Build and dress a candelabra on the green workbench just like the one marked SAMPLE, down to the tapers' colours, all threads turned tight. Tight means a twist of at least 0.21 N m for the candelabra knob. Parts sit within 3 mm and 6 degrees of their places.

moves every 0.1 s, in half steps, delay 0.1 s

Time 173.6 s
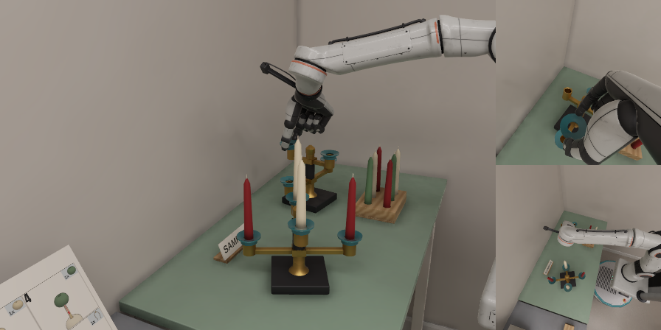C521 R530597559470594518548499588031t521531677i522602678m509564589r485561579l469559572e633526479

R557486593501510504500
R547496594501510504500
R524518586501508504500t502510498
R502536571
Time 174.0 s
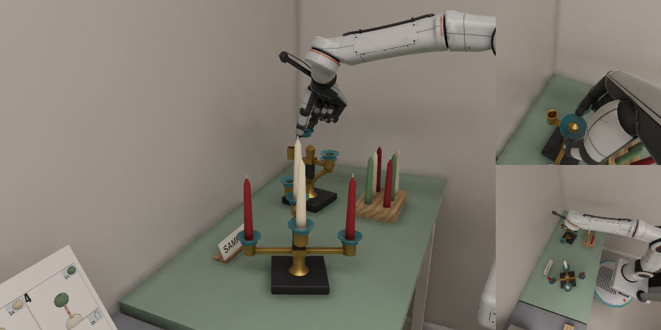C521 R541595579468593519554501584031t521531677i522602678m509564589r485561579l469559572e636526485

R487542547
R484532524502502500500
R491518509
hold
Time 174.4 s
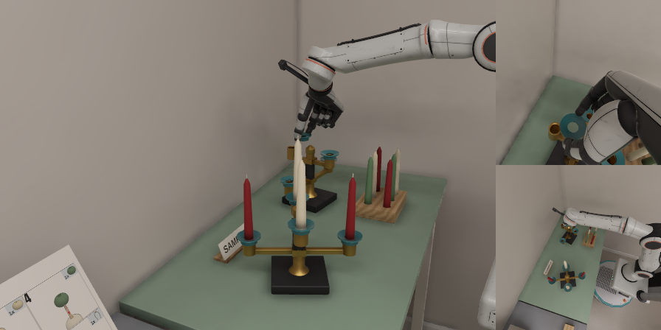C521 R540603591468593520556502583030t522531676i522602678m509564589r485561579l469559572e631530491

hold
hold
R500498498
hold
R498498498
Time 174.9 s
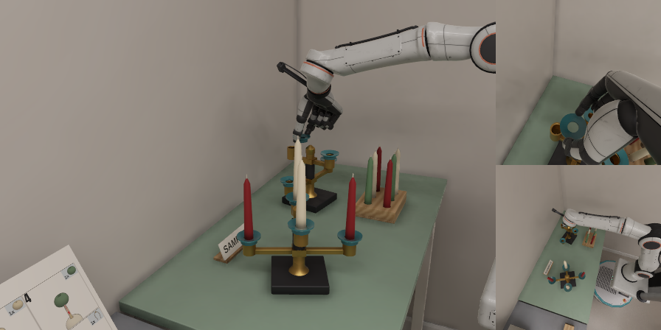C521 R540604591468593521556501583030t522531676i522602678m509564589r485561579l469559572e630530491

hold
hold
Rt500510498
hold
